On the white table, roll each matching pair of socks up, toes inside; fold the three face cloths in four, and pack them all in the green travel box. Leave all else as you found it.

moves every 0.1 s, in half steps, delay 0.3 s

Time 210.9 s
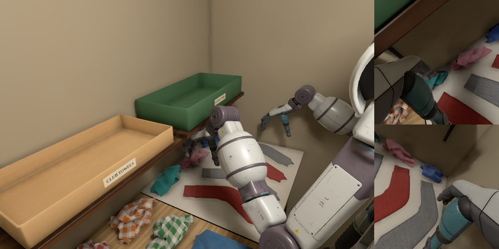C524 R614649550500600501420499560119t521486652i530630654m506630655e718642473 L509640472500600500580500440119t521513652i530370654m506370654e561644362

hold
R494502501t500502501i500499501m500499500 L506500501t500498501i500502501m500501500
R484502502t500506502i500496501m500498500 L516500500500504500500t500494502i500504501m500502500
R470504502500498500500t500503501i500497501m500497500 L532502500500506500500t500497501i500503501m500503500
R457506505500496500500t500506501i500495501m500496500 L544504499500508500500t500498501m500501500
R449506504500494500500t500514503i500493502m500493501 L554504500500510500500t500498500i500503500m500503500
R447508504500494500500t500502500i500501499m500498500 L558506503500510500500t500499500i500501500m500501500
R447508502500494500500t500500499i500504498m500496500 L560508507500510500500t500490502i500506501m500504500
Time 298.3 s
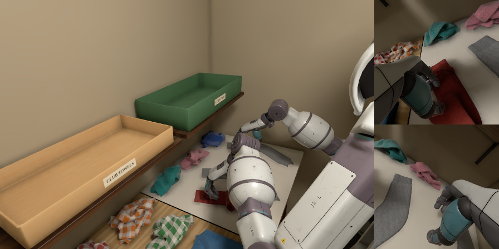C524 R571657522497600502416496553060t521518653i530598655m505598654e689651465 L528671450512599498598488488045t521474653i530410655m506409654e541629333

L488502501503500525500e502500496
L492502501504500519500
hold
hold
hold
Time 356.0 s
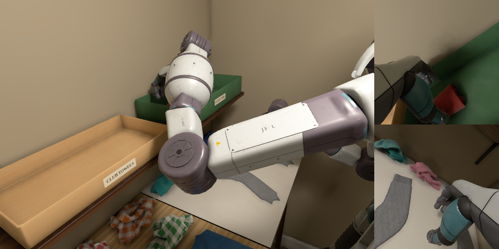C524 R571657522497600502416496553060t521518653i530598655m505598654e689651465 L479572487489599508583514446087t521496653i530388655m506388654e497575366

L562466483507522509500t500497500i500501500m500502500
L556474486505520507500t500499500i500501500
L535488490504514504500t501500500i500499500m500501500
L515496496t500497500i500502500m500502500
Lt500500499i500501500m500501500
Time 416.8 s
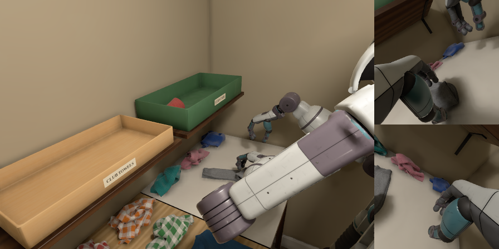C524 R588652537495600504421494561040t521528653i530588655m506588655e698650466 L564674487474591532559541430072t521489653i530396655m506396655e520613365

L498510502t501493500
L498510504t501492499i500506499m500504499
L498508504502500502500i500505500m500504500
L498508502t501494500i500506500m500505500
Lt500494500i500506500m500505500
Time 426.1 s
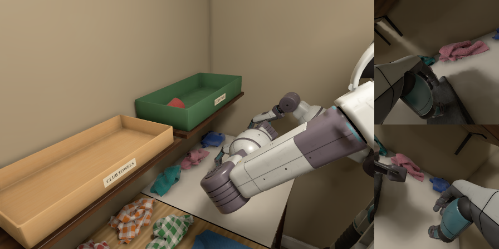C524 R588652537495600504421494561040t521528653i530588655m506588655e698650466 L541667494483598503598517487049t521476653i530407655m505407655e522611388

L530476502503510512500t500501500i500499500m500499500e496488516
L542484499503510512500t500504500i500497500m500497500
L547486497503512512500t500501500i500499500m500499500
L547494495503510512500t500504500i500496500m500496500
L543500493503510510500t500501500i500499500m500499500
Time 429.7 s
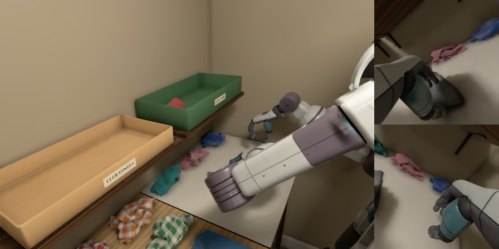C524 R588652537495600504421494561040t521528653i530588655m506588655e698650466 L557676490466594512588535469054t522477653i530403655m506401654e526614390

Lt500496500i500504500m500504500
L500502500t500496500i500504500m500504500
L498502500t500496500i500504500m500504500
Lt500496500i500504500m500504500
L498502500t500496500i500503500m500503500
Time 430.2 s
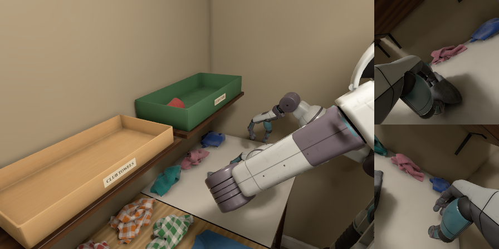C524 R588652537495600504421494561040t521528653i530588655m506588655e698650466 L557677490465593512588537469040t522469652i530410654m506408654e526614390

Lt500496500i500504500m500503500
L500502500500500502500t500496500m500503500
Lt500496500i500504500m500504500
Lt500496499i500504499m500504500
L498500500t500496499m500504500
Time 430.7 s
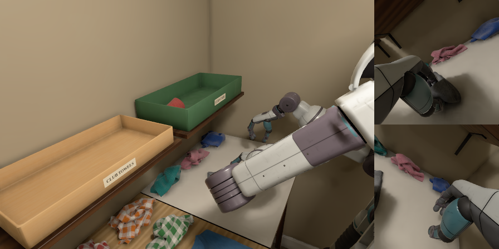C524 R588652537495600504421494561040t521528653i530588655m506588655e698650466 L556677490465593512587537469029t522464652i530416654m506413654e526614390

Lt500496499i500503499
Lm500502500
Li500502500m500502500
Lt500498500i500502500
Lt500497500i500503500m500502500
hold
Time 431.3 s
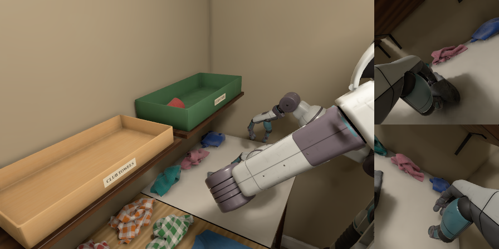C524 R588652537495600504421494561040t521528653i530588655m506588655e698650466 L556677490464593512587538469020t522460652i530421653m506419654e526614390

Li500503500m500502500
Lt500496500i500503500m500503500
Lt500496499
Li500503499m500503499
L500500500500498498500t500495499i500504499m500503499
L500498500499498494500
L498494500497496488500
L498488498494492479500
L499488494491490471500m500502500e493498487
L501486494492490469500i500504500e492496485
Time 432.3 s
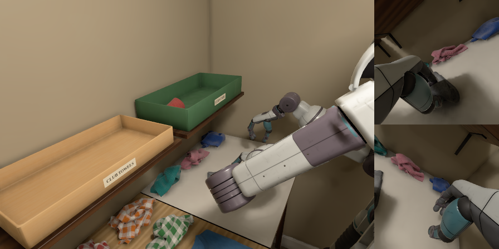C524 R588652537495600504421494561040t521528653i530588655m506588655e698650466 L556677490467594511589535469014t522457652i530423653m506422654e526615389

L499488494492490469500t500495499
L501488492494490469500m500502499
L501490490494490469500t500494499i500504499m500503500
L503492490494490469500m500503499
L501492490494490469500i499504499
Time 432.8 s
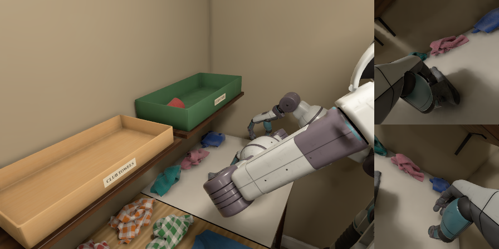C524 R588651537495600504421494561040t521528653i530588655m506588655e698650466 L557674489490599503596510476013t522457652i530424654m506423654e525615385

L502494486494490469500t501493498i499505499m500503499e497502477
L502494484494490469500e495502475
L504496486496490469500e499504476
L504498486496490467500
L504500486496492467500
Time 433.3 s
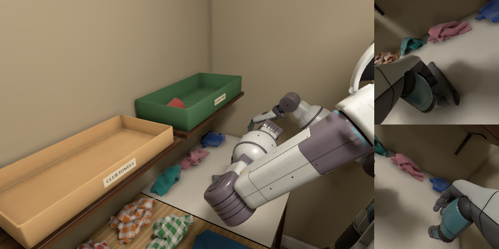C524 R588652537495600504421494561040t521528653i530588655m506588655e698650466 L559672485517599498597483485012t521457653i529425654m506425654e524616379

L504502484496492467500
L504502486498492468500
L504502486498492468500
L504504484498494468500
L502504484498494470500
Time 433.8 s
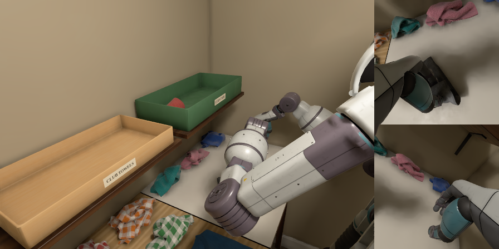C524 R588652537495600504421494561040t521528653i530588655m506588655e698650465 L561672482543590497590456493011t522457653i529426654m506425654e525618372

L501504488499494474500
L501500492500496482500
L502500496501498490500
L500500498
hold
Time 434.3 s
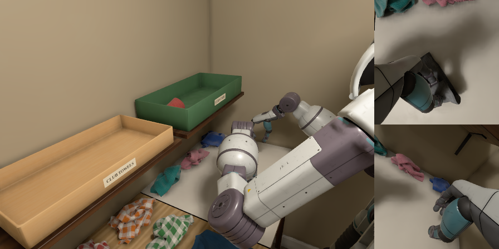C524 R588652537495600504421494561040t521528653i530588655m506588655e698650465 L563672479565576499576435498011t522457653i529426654m506425654e527621365

hold
hold
L500500500500500502500e493494505
L500500500499500506500
L498498502499500512500t500496499i500503499m500501500
L496498502498500514500t500501500i500499500m500499500
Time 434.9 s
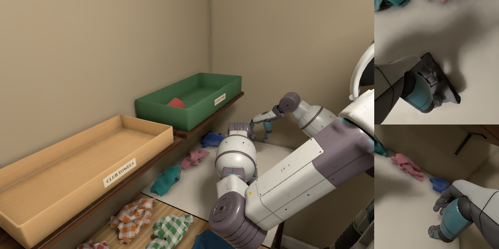C524 R588652537495600504421494561040t521528653i530588655m506588655e698650466 L563672478567574499574433498011t522457653i529426654m506425654e527620365

L494498501500500516500t500506501i500495501m500495501
L490498499500502518500t500504500i501498500m500498500
L488498499500502520500t500506500i501495500m500495500
L488498501500502520500t500503500i500499500m500499500
L488498501500502520500t500505500i500496500m500496500
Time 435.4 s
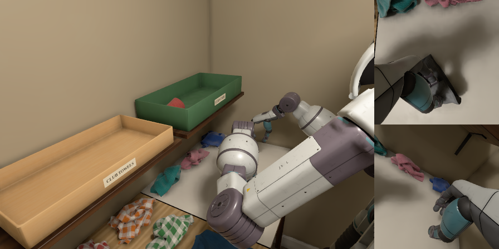C524 R588652537495600504421494561040t521528653i530588655m506588655e698650466 L562672478558581499581442499018t521461653i529422655m506422654e525619367

L486498502500502520500t500502500i500499500m500499500
L480496502501502522500t500504500i500495500m500495500
L476494501501504522500t500501500i500498500m500499500
L474494501501504524500t500504500i500496500m500496500
L474494501501504524500t500501500i500499500m500499500
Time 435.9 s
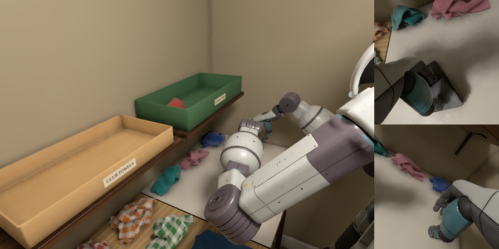C524 R588652537495600504421494561040t521528653i530588655m506588655e698650466 L557672479543590498590457497028t521466653i530419655m506418654e524617369

L476496501501504524500t500504500i500496500m500495500
L474498501501504524500t500506500i500494500m500494500e487484509
L476500501501504524500e487484509
L476500501503506525500
L476500501503506525500
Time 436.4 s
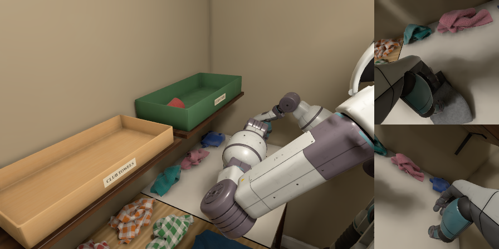C524 R588652537495600504421494561040t521528653i530588655m506588655e698650466 L550670479523597498597477493036t521470653i530414655m506413654e521614371

L476500501503504527500
L478502501503504527500
L482502502503504527500
L484502500503504525500
L490502501502504518500
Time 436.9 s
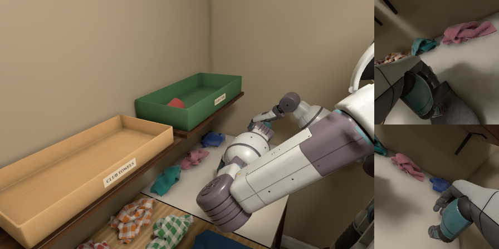C524 R588652537495600504421494561040t521528653i530588655m506588655e698650466 L543671479502600500599498489045t521475653i530409655m506409654e519612373

L496502500501502510500
hold
hold
L500500500
hold
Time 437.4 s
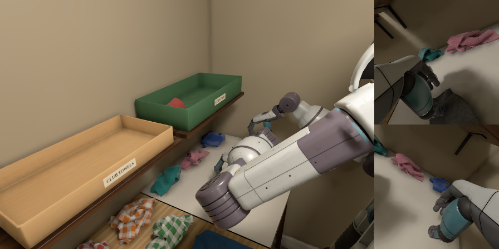C524 R588652537495600504421494561040t521528653i530588655m506588655e698650466 L539671479486599502598514486046t521475653i530409655m506409654e519611374

L498498500t501501500i500499500m500499500
L498492502500500502500e494492503
L498484502502502504500t501502500i500498500m500497500e491488505
L500476502501504506500t500503500i500497500m500497500
L498472502501504506500
L500470502501504506500t500504500i500496500m500496500
L504472500501506508500t500502500i500498500m500498500
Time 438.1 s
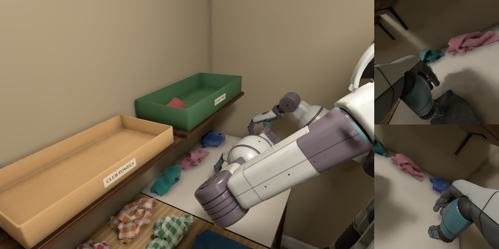C524 R588652537495600504421494561040t521528653i530588655m506588655e698650466 L539669480485599502598516486049t522476653i530408655m506407655e518609374

L512476499501506508500t500505500i500495500m500495500
L520478500501506510500t500502500i500498500m500499500
L534478504503508510500t500505500i500495500m500496500e499496522
L544482505503510510500t500502500i500499500m500499500e503498527
L546488503501508508500t500505500i500496500m500495500e507504527
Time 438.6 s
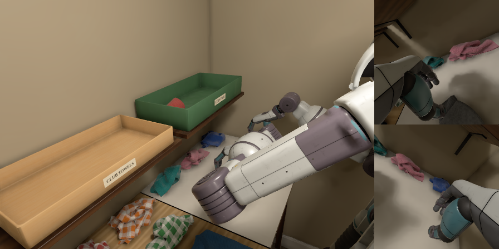C524 R588652537495600504421494561040t521528653i530588655m506588655e698650466 L540662480478598504596522482058t521481653i530403655m506402655e517608376

L542496503501506508500t500502500i500499500m500498500e513508524
L540502503501504506500t500505500i500495500m500495500e515510524
L540504505501504506500t500501500i500498500m500499500e529532508
L538510502502504504500t500504500i500495500m500496500e552564486
L534514500502502504500t500502500i500499500m500499500e559570477
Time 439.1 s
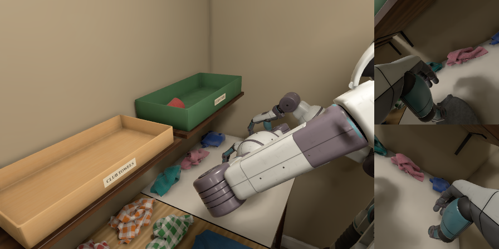C524 R588652537495600504421494561040t521528653i530588655m506588655e698650466 L550658481471595508592530476067t521486653i530399655m506398655e519609382

L526512499502502504500t500505500i500496500m500495500e546550483
L518508500t500506500i500495500m500495500e527526493
Lm500495500
hold
hold
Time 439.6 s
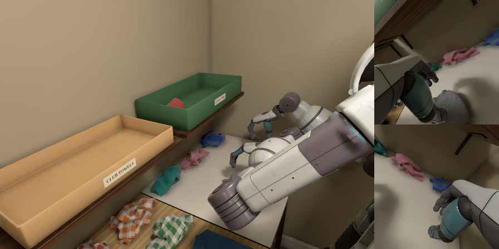C524 R588651537495600504421494561040t521528653i530588655m506588655e698650466 L558660481467594509590534474076t521490653i530394655m506394655e529621379

hold
L506506497500498498500t501501500i499499500m500499500e517518492
L511514495500496498500i499498500m500498500e534534484
L515524492498494498500t500503500i500497500m500497500e545542479
L515526492500492498500t500501500i500499500m500498500e542536483
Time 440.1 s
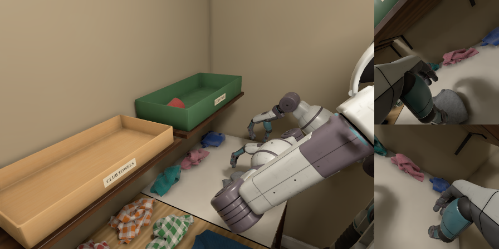C524 R588652537495600504421494561040t521528653i530588655m506588655e698650466 L559661481467594509590534474084t521494653i530390655m506390655e530622378

L513530491500492496500t500504500i500497500m500497500e534528488
L509532493500494498500t500502500i500498500m500498500e523518491
L502530498t500504500i500497500m500497500e513510493
L498528500500498500500t500501500m500499500e509506495
L492532499i500499500e503504492
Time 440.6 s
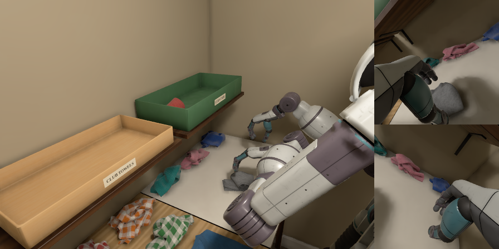C524 R588652537495600504421494561040t521528653i530588655m506588655e698650466 L562668479470595507593531479090t521497653i530387655m506387655e540630375

L486528500t500498500i500501500m500502500
L486516502i500501500m500501500
L492510501t500494501i500503500m500502500
Lt500497500i500502500m500502500
L498506500t500495500i500504500m500505500
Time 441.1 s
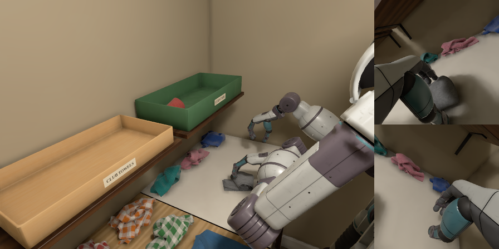C524 R588651537495600504421494561040t521528653i530588655m506588655e698650466 L560675479469595507593531480093t521499653i530385655m505386655e540631373

L496506500i500504500m500505500
L496508500t500495500i500504500m500505500
L496508500t500495500i500504500m500505500
L496508500500500504500t500494500i500504500m500505500
L494508499i500504500m500505500
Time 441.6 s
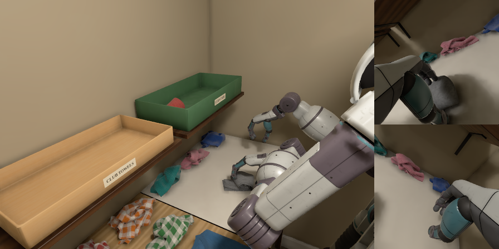C524 R588652537495600504421494561040t521528653i530588655m506588655e698650466 L560675479470595507593530480085t521496653i530390655m506391655e540631373

Lt500494500i500504500m500505500
L494510501t500494500i500504500m500504500
L496510502501500506500t500494500i500505500m500505500
Lt500494501i500505500m500504500
L496510500t500493501i500505500m500505500
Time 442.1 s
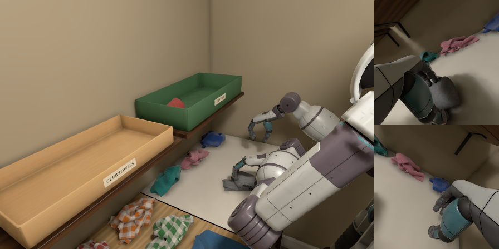C524 R588652537495600504421494561040t521528653i530588655m506588655e698650465 L560676479471595506593530480074t521491653i530396655m506398655e540631372

Li500505500m500504500
Lt500493500i500505500m500505500
L494510499499500506500t500491500i500505500m500504500
L494510499t500489500i500506500m500505500
L494510499501500506500t500495500i500502500m500501500
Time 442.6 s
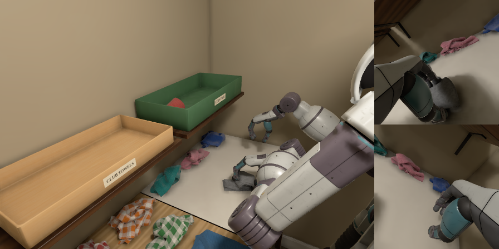C524 R588652537495600504421494561040t521528653i530588655m506588655e698650465 L560676479470595507593531480062t521486653i530403655m506404655e541631372

Lt500498500i500504500m500503500
Lt501495499i500506499m500505499
L498506500500500504500t501492499i500508499m500506499
Lt501492499i500507499m500505499
L498504502t500493499i500506499m500504499
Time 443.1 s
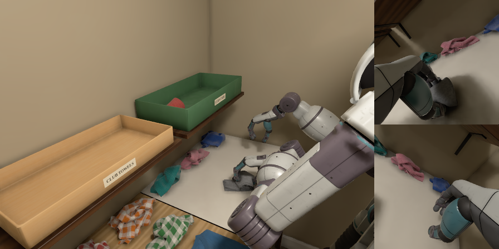C524 R588652537495600504421494561040t521528653i530588655m506588655e698650466 L559676479468595508592533480048t521477653i530409655m506409655e540631372

Li500505499m500504499
Lt500496500m500504500
Lt500496500i500503500m500504500
Li500503500
Lt500496500i500504500m500504500
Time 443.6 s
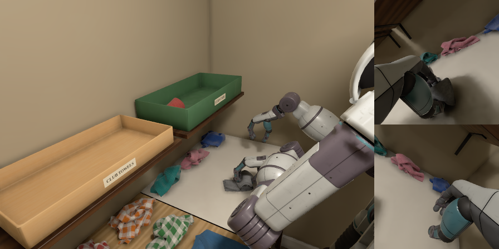C524 R588651537495600504421494561040t521528653i530588655m506588655e698650466 L559677479467594507592534480031t522468652i530418653m506416653e541631372

L498500500t500496500i500505500m500504500
Lt500496499
Lt500495499i500505499m500504499
L500502500t500495499i500505499m500504499
Lm500504499
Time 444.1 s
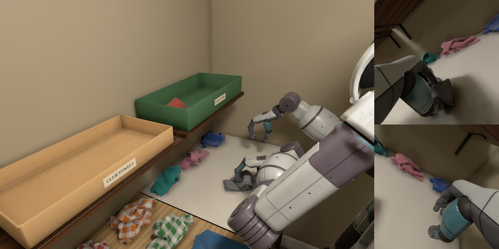C524 R588652537495600504421494561040t521528653i530588655m506588655e698650466 L558677479467594507592534480022t522464652i530422654m506421654e540631372

hold
Lt500495499i500504499m500504499
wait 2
L498498500499498494500i500504499m500503500
L498494500497498488500
L496490500496496479500
L496488498495496473500t500495499i500504499m500503499e495498491
L496486498494494469500e495498491
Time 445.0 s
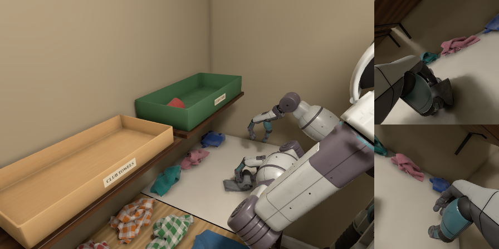C524 R588652537495600504421494561040t521528653i530588655m506588655e698650466 L558676479470595506593530480018t522462652i530425654m506424654e540631372

L496488498494494469500e497498490
L496488498496496469500t500495499e499500488
L496490496496496469500m500503499e500500486
L496492496494496469500
L495490495496496469500t500495499i500504499
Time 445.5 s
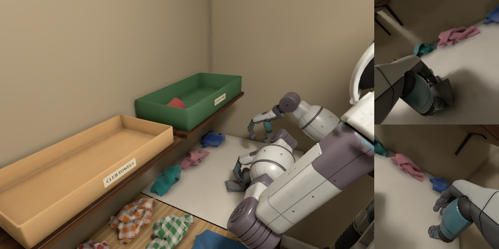C524 R588651537495600504421494561040t521528653i530588655m506588655e698650466 L559674479495600501599506484016t522462652i530426653m506425654e540631369

L496492496496496467500t500494499
L497496494496496467500
L496496496496496469500
L496498496496496469500
L496500496498496470500m501503500e501502490
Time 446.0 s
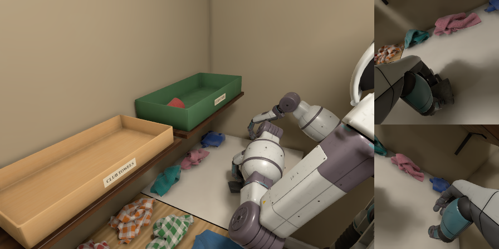C524 R588652537495600504421494561040t521528653i530588655m506588655e698650465 L559672477522597497597477488015t522461652i530427653m505426654e541632366

L497502494498496470500t500494499
L495502493498496470500
L495502493496496467500i500504500m500503499
L495504495496498467500t500493499
L495504495498498470500t500493498i500505499m500503499
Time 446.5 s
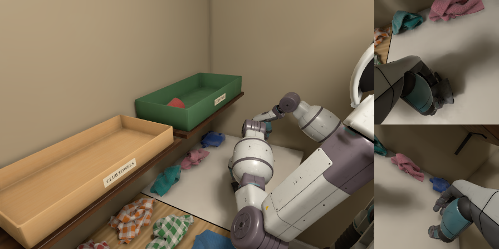C524 R588652537495600504421494561040t521528653i530588655m506588655e698650466 L559671476547588496588453492014t522461653i530427653m506427654e542633363

L496504496499498476500t500492498i500506498m500504499e493496491
L496502496500498482500
L498500498499500490500e487490494
hold
hold
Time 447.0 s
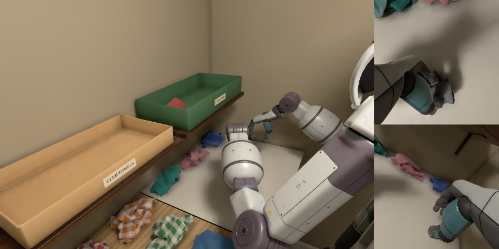C524 R588652537495600504421494561040t521528653i530588655m506588655e698650466 L559671474567574495574433494013t522461653i530428654m506428654e542633362

hold
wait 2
L498500500500500502500
L500498500501500506500i500505499
L500496500501500512500t500494498i500502499m500501499
L498496500502500516500t499497500i500498501m500498500
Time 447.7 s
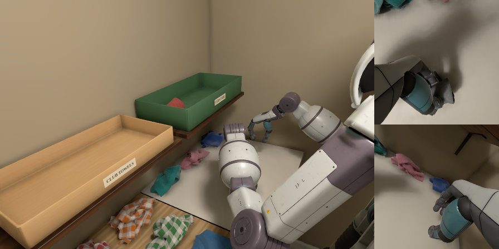C524 R588652537495600504421494561040t521528653i530588655m506588655e698650466 L559671474568573495573432495013t522461653i530428654m506428654e541632362

L496496502502500518500t499502500i500493500m500493500
L494496501502500518500t499500500i500495500m500495500
L494496501502500518500t499504500i500493500m500493500
L490496501502500518500t500501500i499496500m500497500
L490496499502502520500t500505500i499494500m500495500
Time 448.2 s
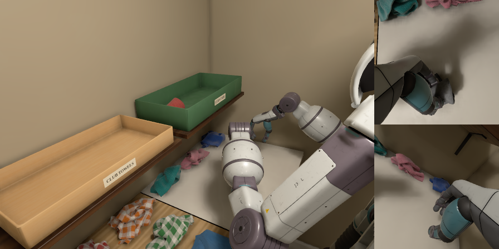C524 R588652537495600504421494561040t521528653i530588655m506588655e698650466 L558671474558581496581441494019t522462653i530424654m506423655e540631362

L488496501502502520500t500502500i500499500m500499500
L486494500502502520500t500505500i500497500m500496500
L480496502502500520500t500502500i500499500m500499500
L476494501502500520500t500505500i500496500m500495500
L474496501502502520500t500501500i500499500m500499500
